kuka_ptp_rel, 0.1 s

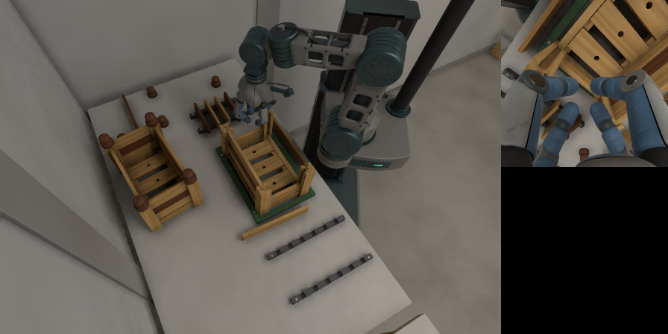R joints 27 74 -10 117 0 74 -45, 159 -341 194, 0 1 -100, 57 -82 0, 27, tips 0 -23 158, 23 0 157, 0 23 157, -23 0 158. Torso joints 587. Base. Camera 809 -260 979, -51 -7 -86, -15 99 1

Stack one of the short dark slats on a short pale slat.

PTP_REL {A1 2.74, A2 -0.04, A3 2.71, A4 -2.33, A5 0.42, A6 -0.31, A7 2.49}
GRIP(27.0)
